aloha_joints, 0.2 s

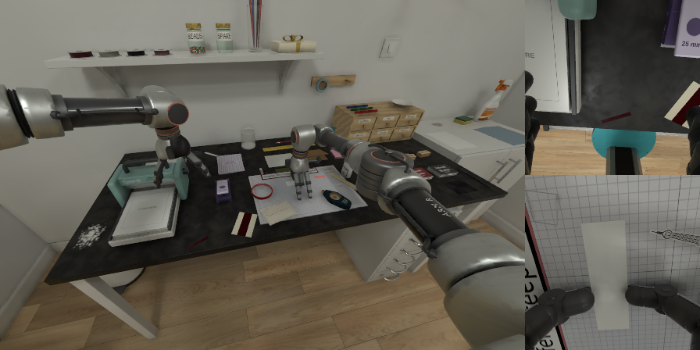R joints 81 21 -91 27 -90 81 5, 747 -303 5, 1 0 -100, -100 0 -1, 23, tips 0 -23 129, 23 102 129, 0 18 130, -23 101 130. L joints 112 18 -114 83 114 -77 147, 666 129 179, 0 0 -100, 0 -100 0, 126, tips 0 76 145, 23 -74 147, 0 -74 147, -23 -74 147. Torso joints 568. Camera 135 -18 571, 77 -17 -62, -21 -98 0
[1.959, 0.321, -1.988, 1.440, 1.982, -1.352, 2.566, 1.00, 0.000, 0.076, 0.145, 0.023, -0.074, 0.147, 0.000, -0.074, 0.147, -0.023, -0.074, 0.147, 1.417, 0.371, -1.582, 0.466, -1.579, 1.407, 0.092, 0.19, 0.000, -0.023, 0.129, 0.023, 0.102, 0.129, 0.000, 0.018, 0.130, -0.023, 0.101, 0.130, 0.568]

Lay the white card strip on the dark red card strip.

[1.959, 0.321, -1.988, 1.440, 1.982, -1.352, 2.566, 1.00, 0.000, 0.076, 0.145, 0.023, -0.074, 0.147, 0.000, -0.074, 0.147, -0.023, -0.074, 0.147, 1.430, 0.381, -1.582, 0.483, -1.579, 1.419, 0.099, 0.17, 0.000, -0.022, 0.128, 0.023, 0.101, 0.130, 0.000, 0.016, 0.130, -0.023, 0.101, 0.130, 0.568]
